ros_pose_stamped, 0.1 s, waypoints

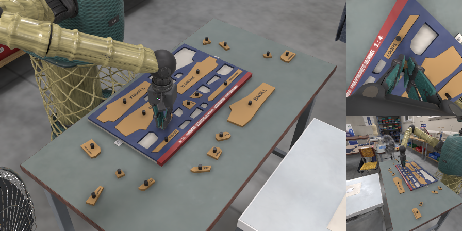R 654 -296 43, 0 -1 -100, -96 -28 0, 11. Base. Camera 1214 -1047 996, -40 58 -71, 83 56 -1
pose: {position: {x: 0.6541, y: -0.2957, z: 0.0427}, orientation: {x: 0.799, y: -0.602, z: 0.001, w: 0.003}}
gripper: {position: 0.0106}
base: {forward: 0.0000, left: 0.0000, turn_left: 0.000}

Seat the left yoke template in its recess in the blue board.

pose: {position: {x: 0.6541, y: -0.2957, z: 0.0367}, orientation: {x: 0.801, y: -0.599, z: 0.000, w: 0.003}}
gripper: {position: 0.0002}
